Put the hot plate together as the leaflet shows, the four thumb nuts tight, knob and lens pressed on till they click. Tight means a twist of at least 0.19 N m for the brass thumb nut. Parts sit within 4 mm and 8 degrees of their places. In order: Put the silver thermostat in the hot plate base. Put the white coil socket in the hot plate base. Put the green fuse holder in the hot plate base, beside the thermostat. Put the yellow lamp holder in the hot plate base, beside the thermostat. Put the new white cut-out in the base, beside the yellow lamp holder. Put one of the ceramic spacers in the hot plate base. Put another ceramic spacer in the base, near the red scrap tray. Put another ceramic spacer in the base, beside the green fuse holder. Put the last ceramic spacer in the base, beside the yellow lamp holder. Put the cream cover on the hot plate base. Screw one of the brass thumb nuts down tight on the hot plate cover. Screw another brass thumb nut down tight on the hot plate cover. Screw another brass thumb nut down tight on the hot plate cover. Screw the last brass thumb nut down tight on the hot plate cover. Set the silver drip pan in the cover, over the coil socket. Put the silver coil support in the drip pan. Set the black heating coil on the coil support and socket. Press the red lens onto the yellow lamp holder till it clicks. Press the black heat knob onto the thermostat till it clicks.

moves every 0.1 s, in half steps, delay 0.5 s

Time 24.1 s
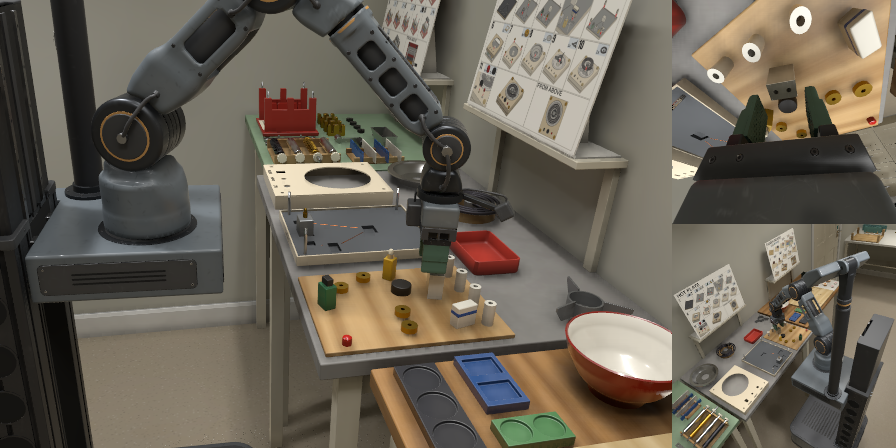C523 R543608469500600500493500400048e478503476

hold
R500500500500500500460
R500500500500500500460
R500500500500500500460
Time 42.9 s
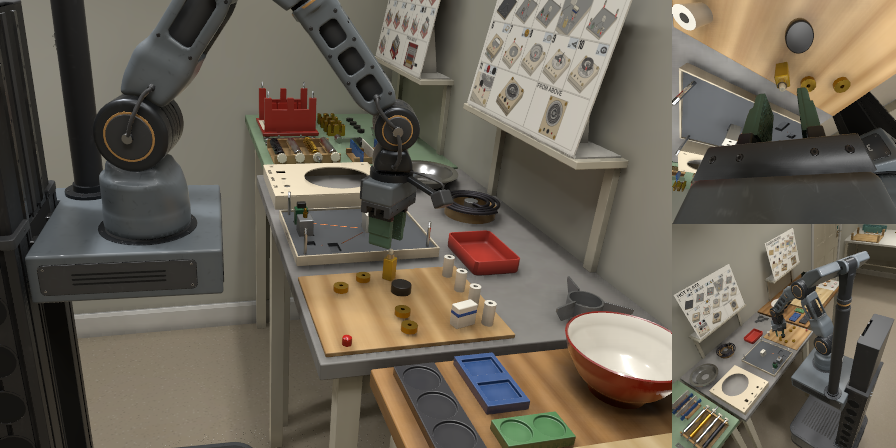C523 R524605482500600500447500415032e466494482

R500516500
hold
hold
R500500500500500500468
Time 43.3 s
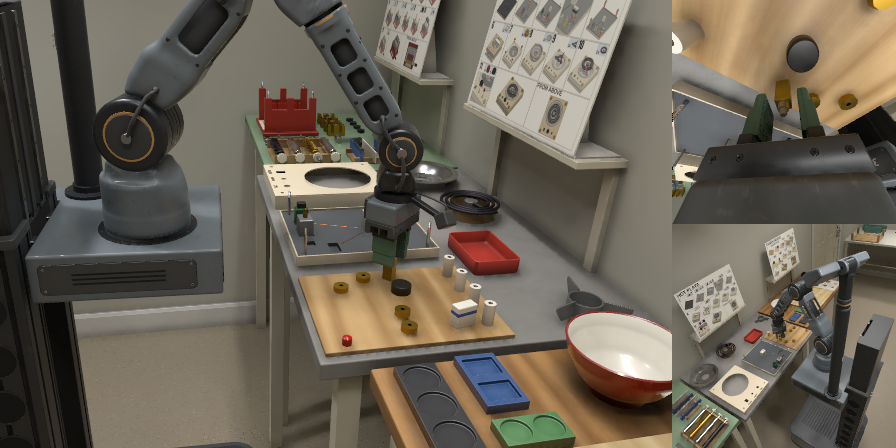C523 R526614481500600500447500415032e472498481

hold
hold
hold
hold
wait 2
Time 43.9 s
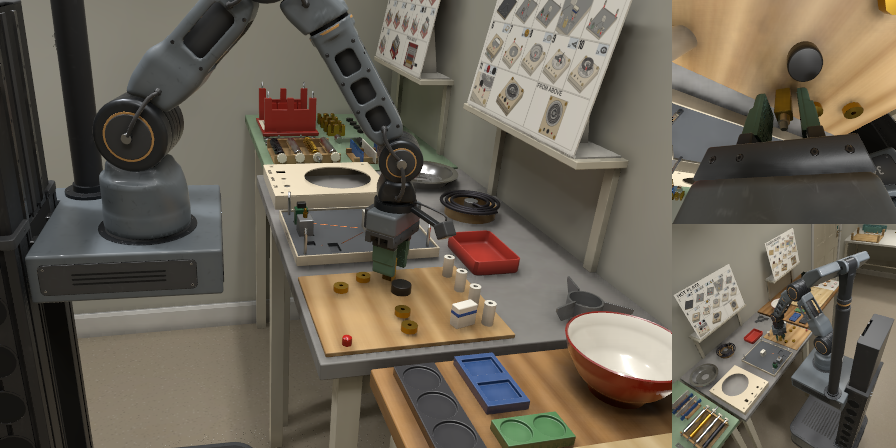C523 R527616481500600500447500415032e475501481

hold
R500492500
R498482501
R495464503
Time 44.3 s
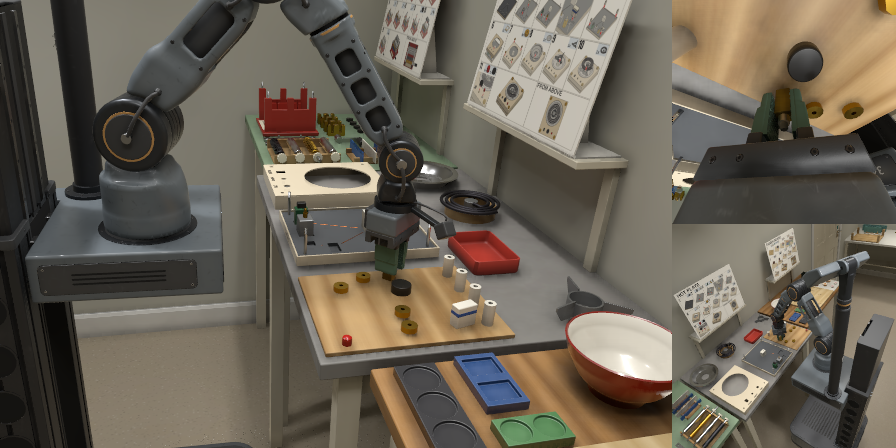C523 R527617481500600500447500415017e475501481

R489452508500506500500
R467444523500524500500
R445444541500542500500
R426458554500552500500
R418478560501556502500
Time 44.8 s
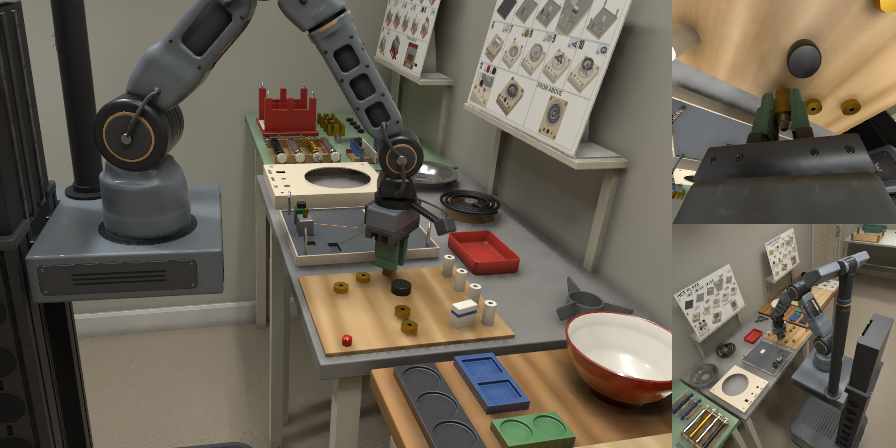C523 R526614481500600500447500415017e474500481

R414492562501556502500
R414500562501556502500
R418510557501550502500
R428520550501542502500
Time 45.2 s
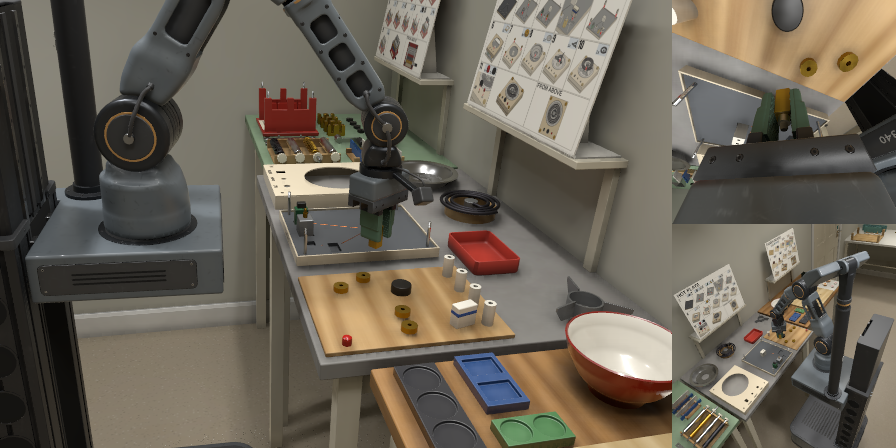C523 R518603487501600499430500429017e463492483

R451532534501524502500
R475540517
R493538505502502499500
R498528501
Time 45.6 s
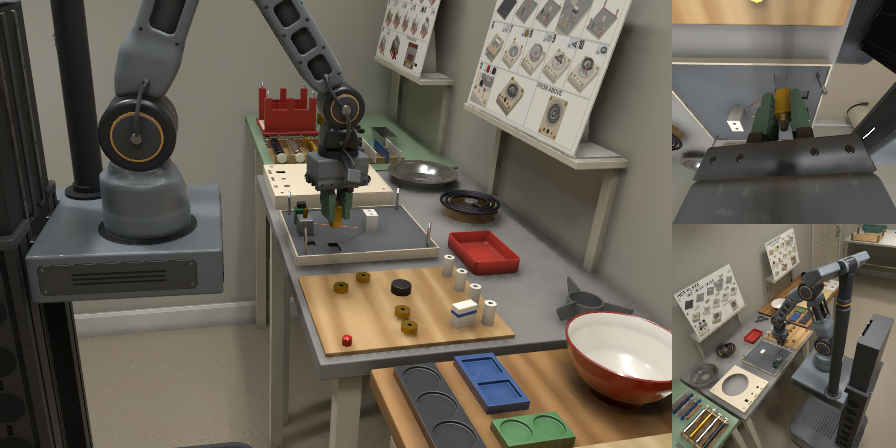C523 R500601500500600499408500462017e450487487

R498514501500500500500
hold
hold
hold
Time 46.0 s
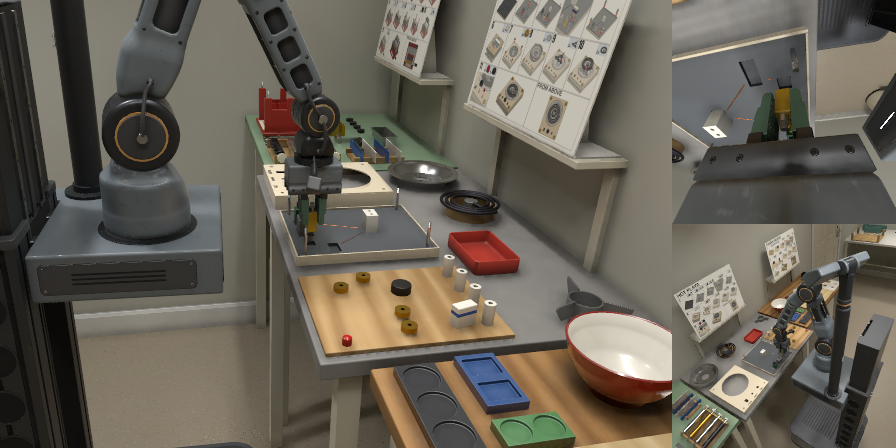C523 R492608506499600500403499476017e449487490

hold
R501506502
R501512502
R500514500
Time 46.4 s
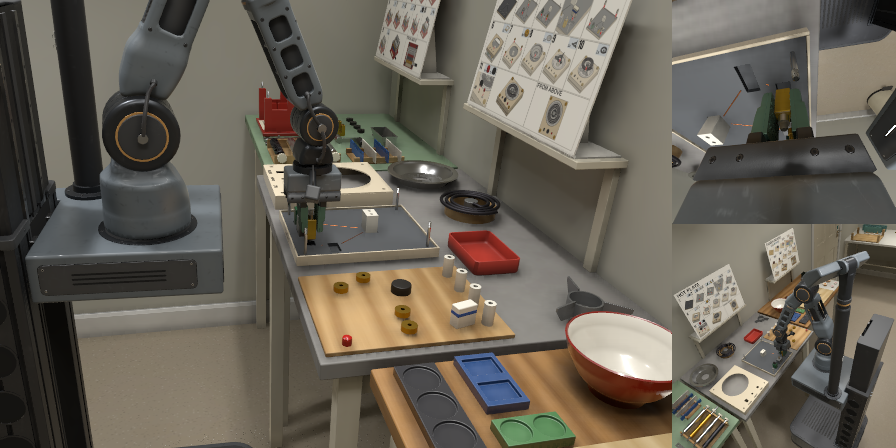C523 R491611506500600500403500476017e452488492

R500510500
R500510500
R500510500
hold
hold
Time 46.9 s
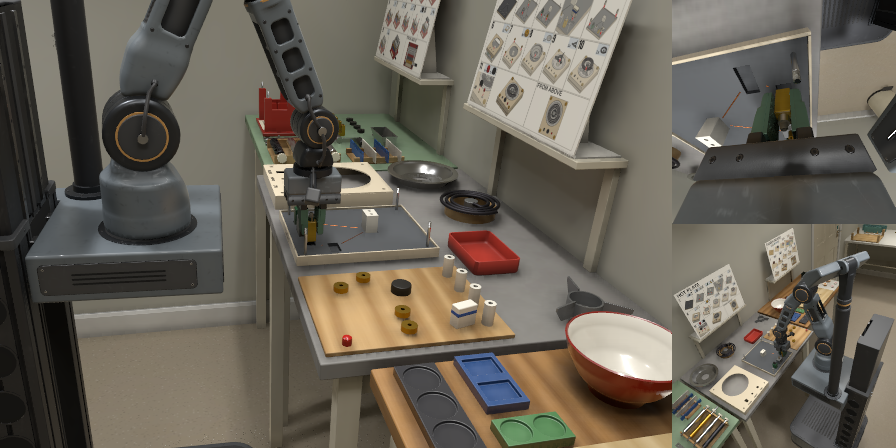C523 R492613506500600500403500476017e454489492

R500500500
hold
hold
R500504500
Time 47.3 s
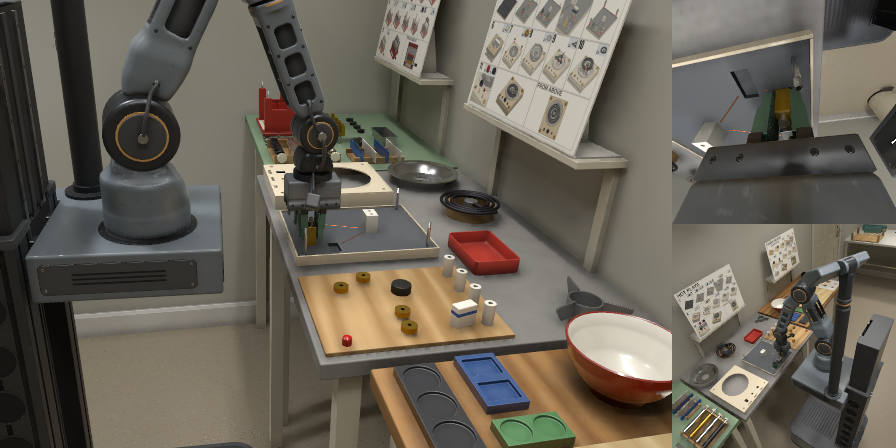C523 R492615506500600500403500476017e456490493

R500508500500500500514
R500508500500500500510
hold
hold
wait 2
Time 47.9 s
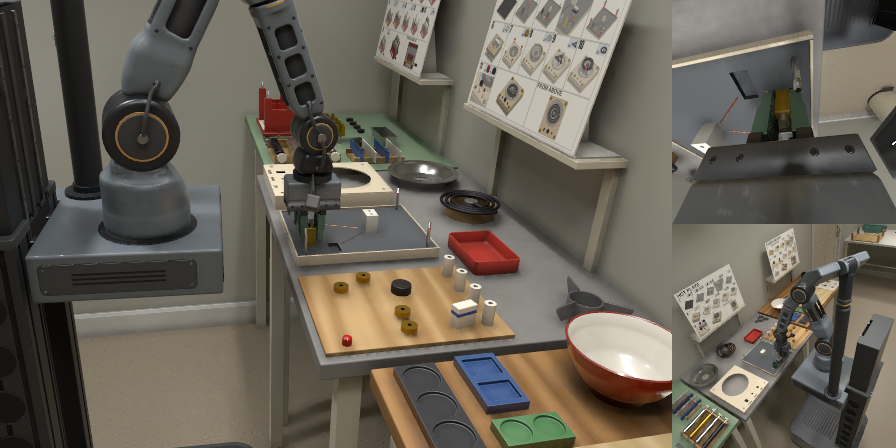C523 R491615506500600500403500476017e456490493

hold
hold
R500482500
R500464500
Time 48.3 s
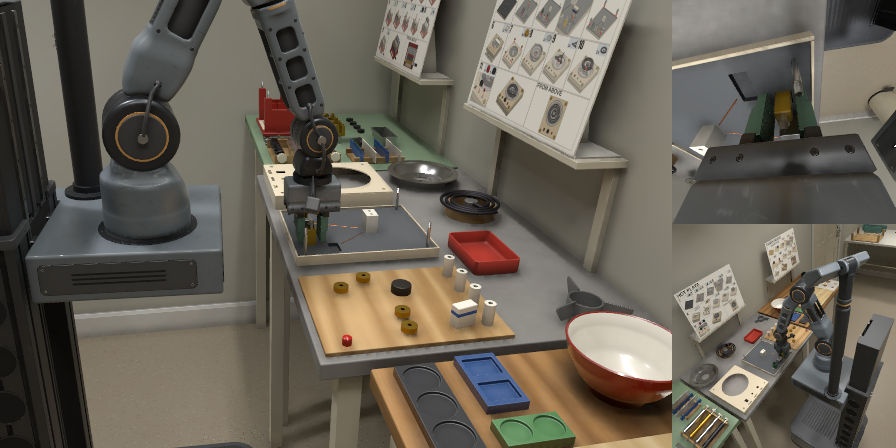C523 R491616506500600500403500476027e457490494

R500454500
R503454498500500500505
R513446491500504500500
R526440477500512500500
R547450455500528500500
R568468437500542500500
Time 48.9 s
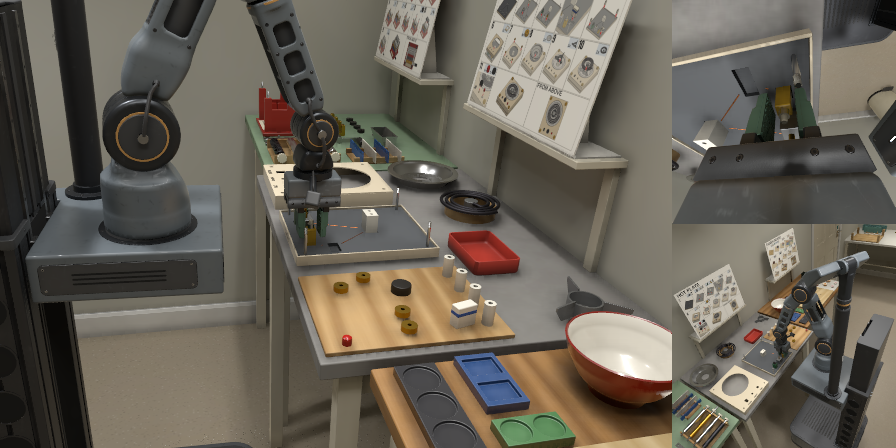C523 R491612506500600500403500476027e454489492

R580486427498550501500
R582496425498552501500
R582502425500552500500
R584504424500552500500
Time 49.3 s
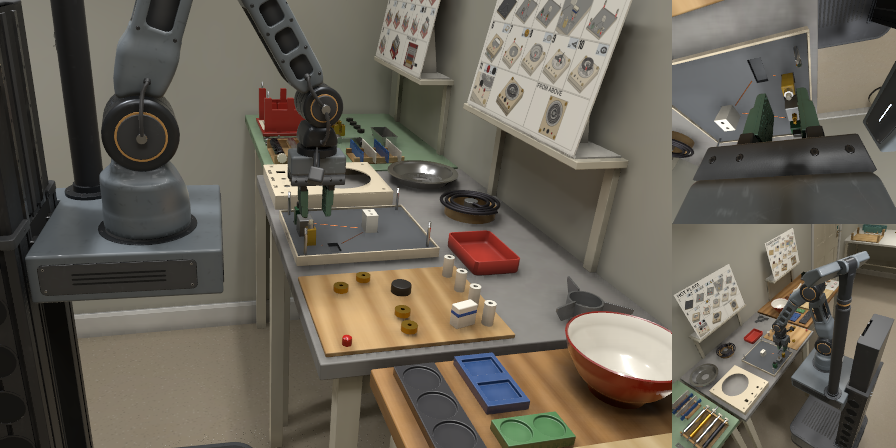C523 R494601504500600500402500480032e445485488

R583504423499552498500
R583502423497554500500
R583502423497554500500
R584504424499552498500
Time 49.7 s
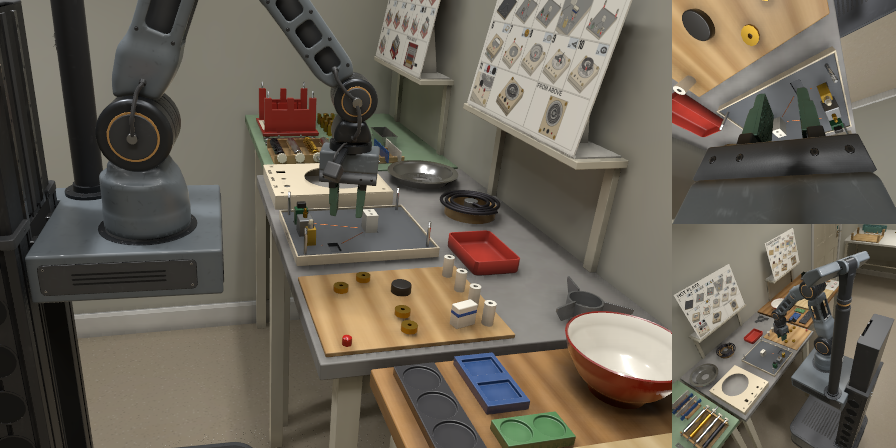C523 R509596490499600500401499513032e451487484

R582504425499552498500
R582504425500552500500
R579506428500546500500
R572512435499538498500
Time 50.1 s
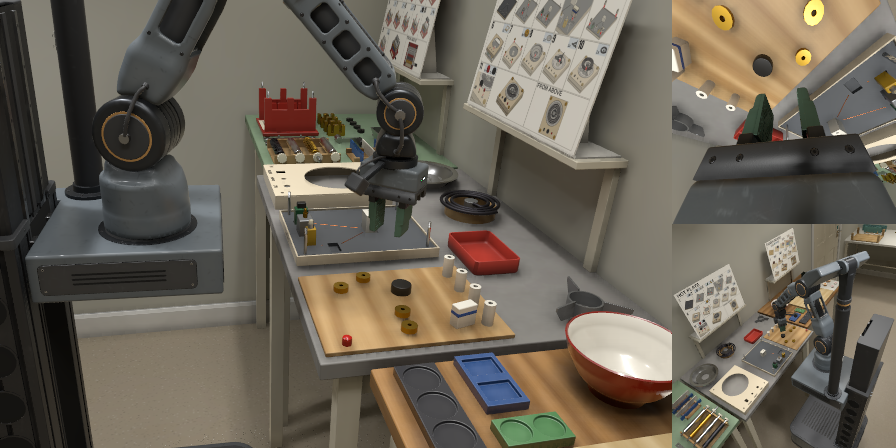C523 R526596474500600500413499549032e463492479

R549526456499522498500
R526538477
R510536493
R503524498499500498500
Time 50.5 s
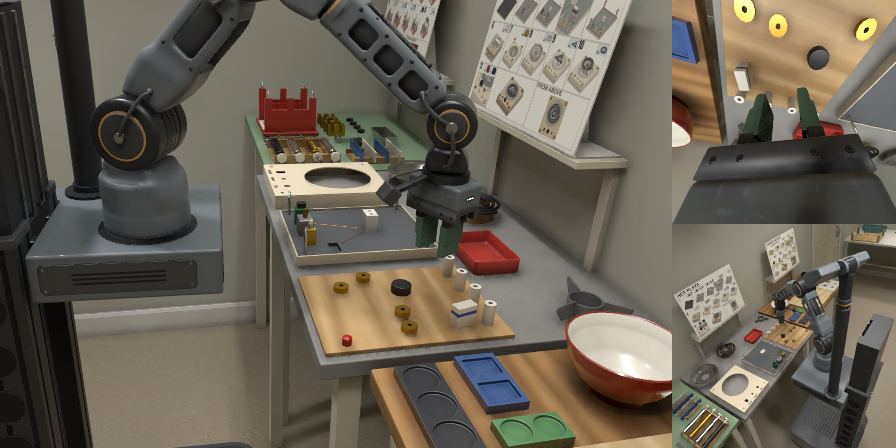C523 R544596458499600500437499578032e475501472

R500512500
hold
hold
hold
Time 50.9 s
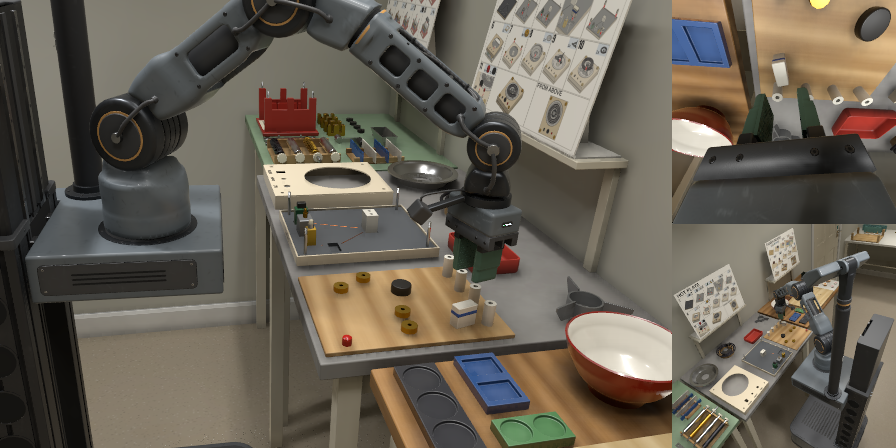C523 R554601448499600501452499588032e483511467

hold
R496514498500502500500
R489530495500504500500
R487546495500504500500
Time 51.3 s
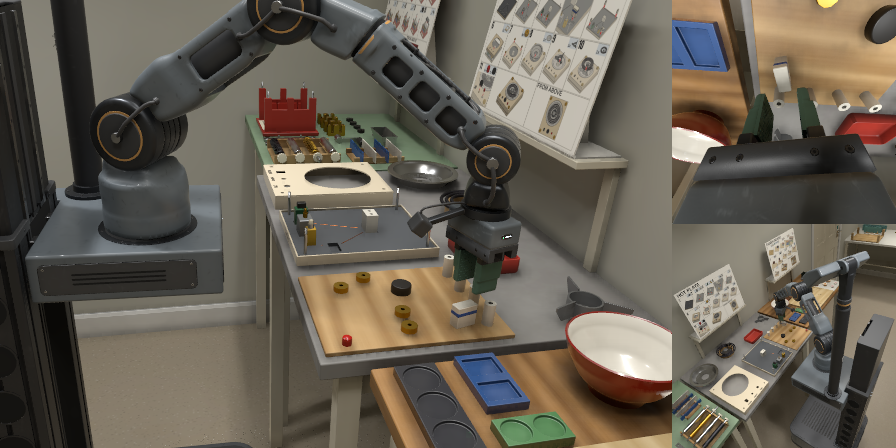C523 R555604448500600500452500588032e485512466

R488550496498504501500
R493544497
R497530500
R500516500
R500506500
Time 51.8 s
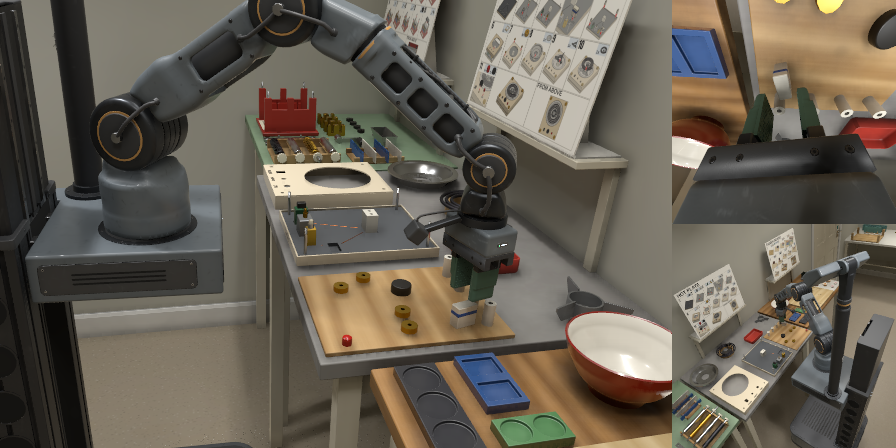C523 R553608447500600500454500589032e485513466

hold
R500500500500500500468
hold
hold
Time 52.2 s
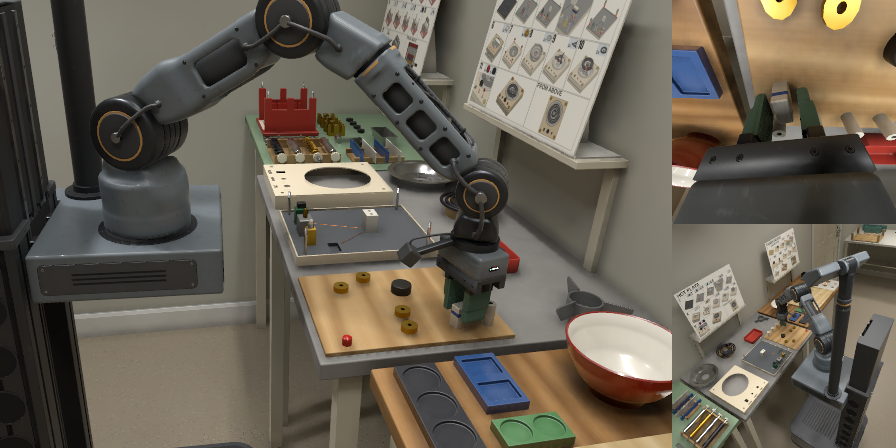C523 R552616447500600499455500589032e487516465

hold
hold
hold
hold
hold
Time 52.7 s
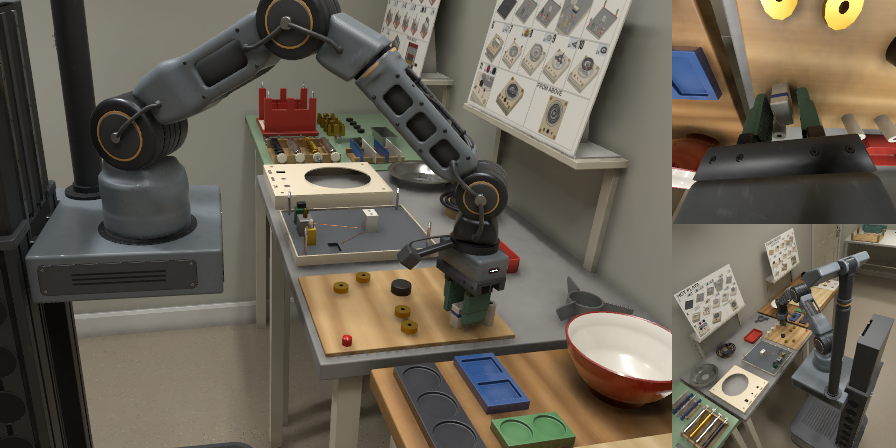C523 R552617447500600499455500589032e488517465

R500492500
R498480501
R495462506500498500500
R488446514500492500500
R468440537500472500500
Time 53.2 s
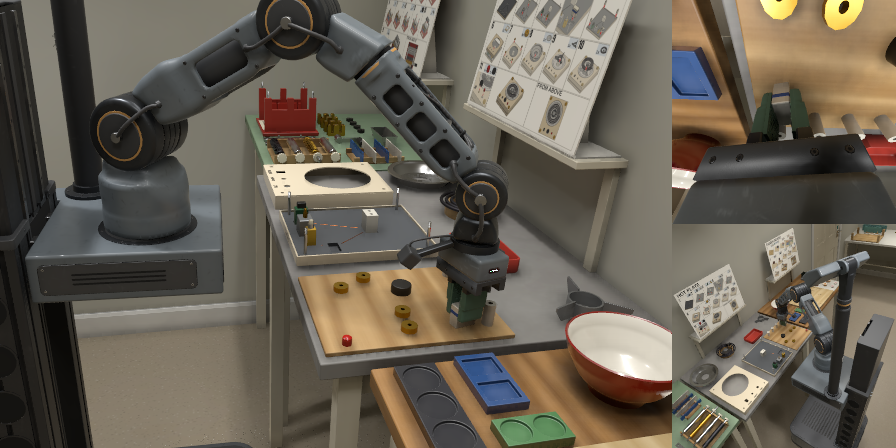C523 R552617447500600499455500589017e488517465

R446446562501452502500
R431464580501442502500
R426482586501438502500
R423494588501436502500
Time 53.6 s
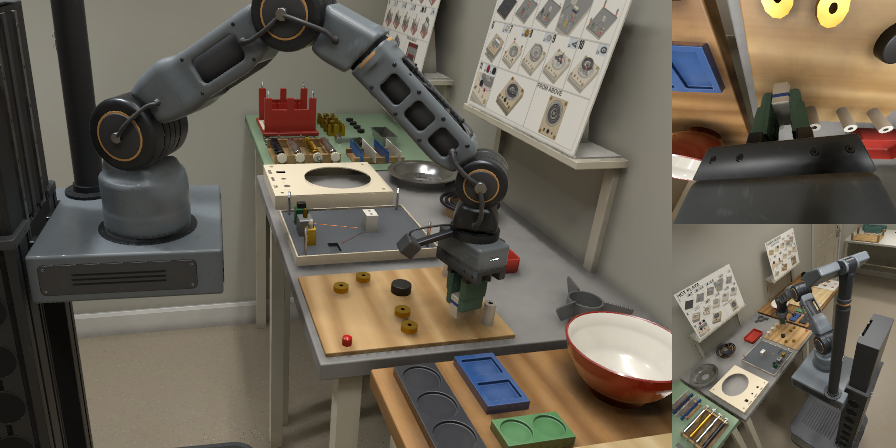C523 R551611448500600499454501589017e486514466

R423498588500436500500
R423500588500436500500
R421500589501434502500
R422500591501434502500
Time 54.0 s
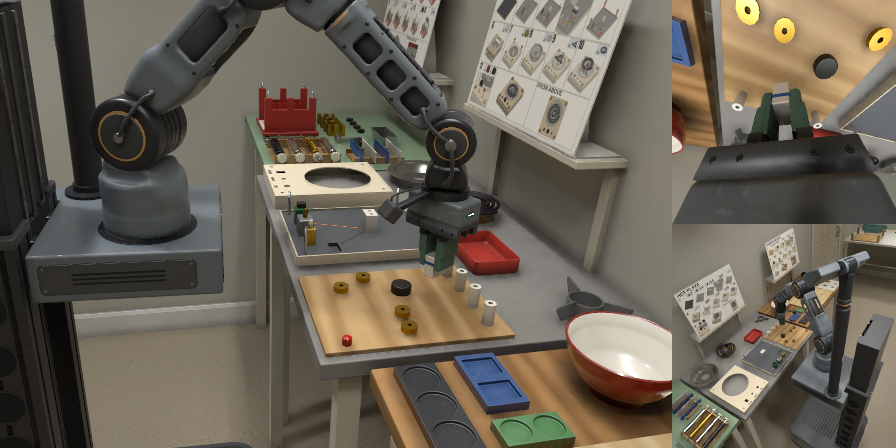C523 R540602461500600499427500568017e476502472

R424500590501436502500
R426506586501444502500
R432516577501452502500
R452532553501470502500
